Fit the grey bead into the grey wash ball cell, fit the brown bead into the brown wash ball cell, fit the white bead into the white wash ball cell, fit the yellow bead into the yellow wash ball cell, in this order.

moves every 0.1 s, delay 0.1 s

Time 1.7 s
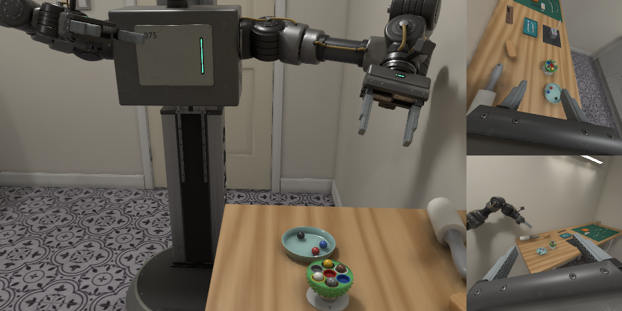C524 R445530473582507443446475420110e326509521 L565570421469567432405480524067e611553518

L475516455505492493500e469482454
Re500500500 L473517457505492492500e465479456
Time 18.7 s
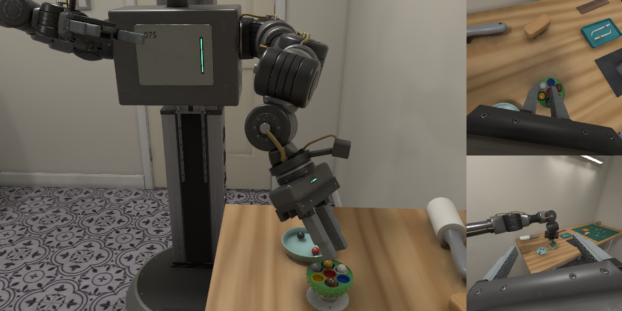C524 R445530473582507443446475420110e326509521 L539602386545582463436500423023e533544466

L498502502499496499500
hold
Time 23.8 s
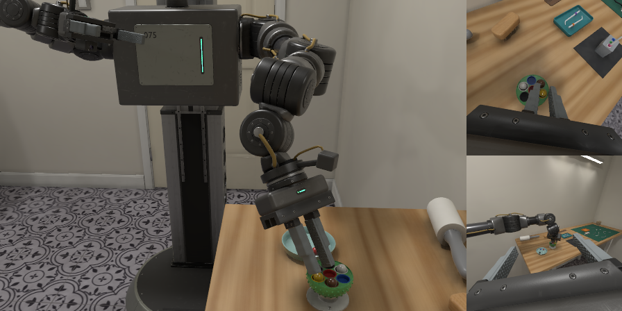C524 R445530473582507443446475420110e326509521 L532604378534580450417500444019e539546467

L500469514498513499530
L500467519498515499500e540483512
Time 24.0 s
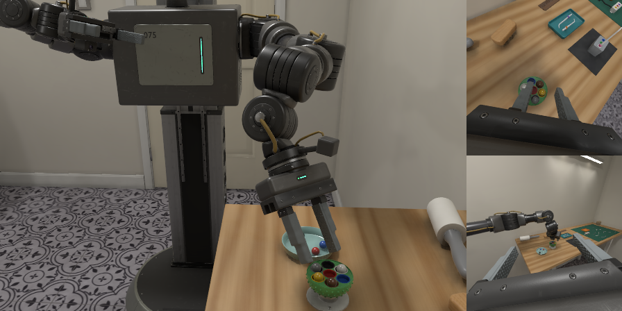C524 R445530473582507443446475420110e326509521 L532597380530579446413499451051e545544468

L498470523498515499500e540479515
L498476524498514499500e536480515
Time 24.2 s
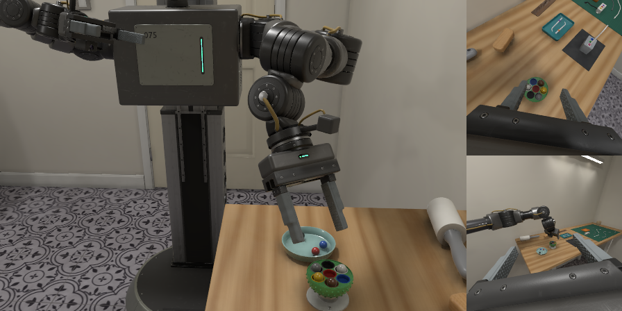C524 R445530473582507443446475420110e326509521 L532590384524577441408499461066e554541470

L499481523499512499500e530483514
L500489516500508499500e519488510
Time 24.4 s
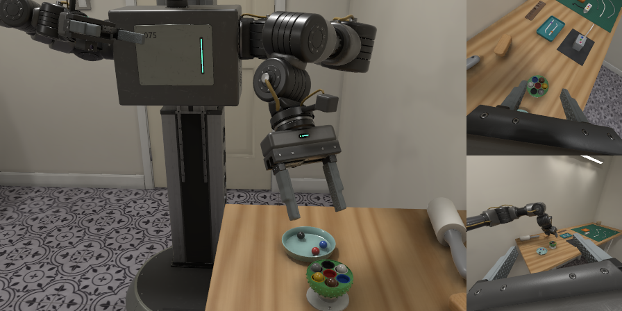C524 R445530473582507443446475420110e326509521 L532584389519576437404499471066e562536473

L500495508500504500500e510490506
L499499503
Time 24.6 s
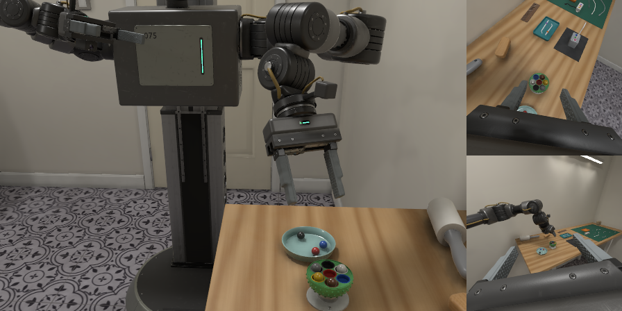C524 R445530474582507443446475420110e326509521 L532582392516575436403500476066e566534476

hold
hold
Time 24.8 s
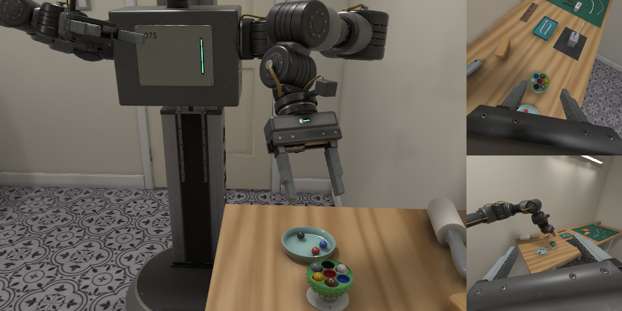C524 R445530473582507443446475420110e326509521 L532581393514575436402500478066e567533476

hold
hold
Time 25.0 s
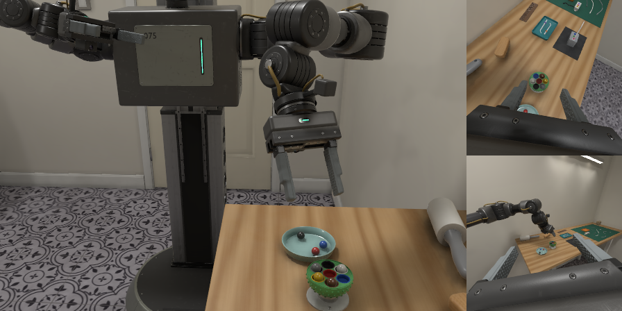C524 R445530473582507443446475420110e326509521 L531581393514575436402500478066e567532476

hold
hold
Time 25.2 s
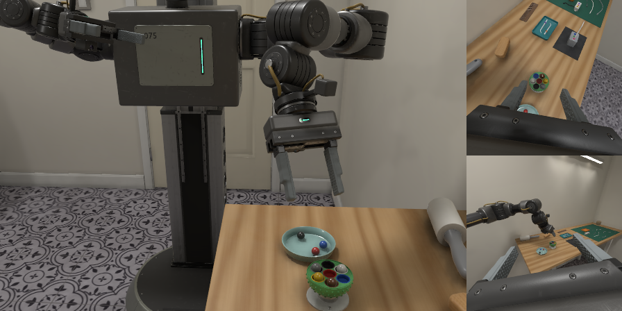C524 R445530473582507443446475420110e326509521 L531581393514576436402500478066e567532476

hold
hold
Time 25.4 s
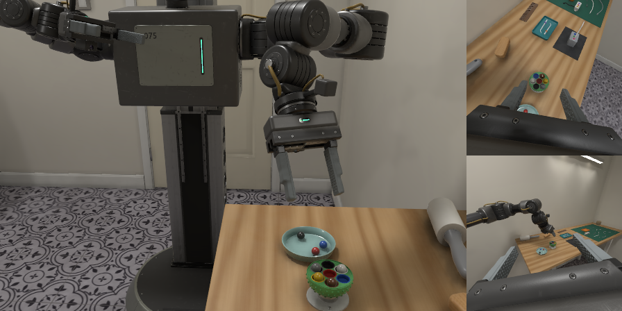C524 R445530473582507443446475420110e326509521 L531581393514576436402500478066e567532476

hold
hold
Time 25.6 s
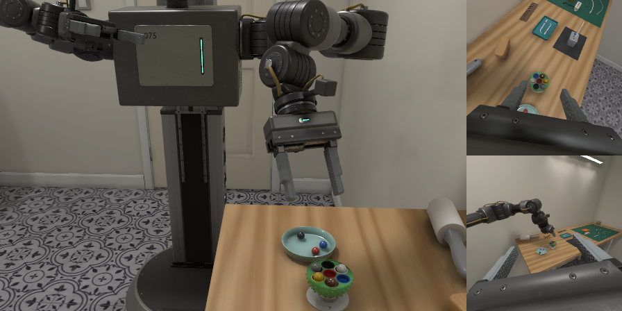C524 R445530473582507443446475420110e326509521 L531581393514576436402500478066e567532476

done
